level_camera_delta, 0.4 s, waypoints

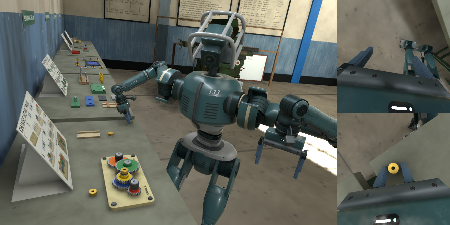R -187 591 1406, 42 91 0, 0 0 -100, 37. L 392 399 676, 1 100 1, -83 0 56, 110. Base. Camera 607, 3 34 94, 100 -10 0

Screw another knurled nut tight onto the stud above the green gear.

R500500500500500500478 L500500500499500501500 B500500500
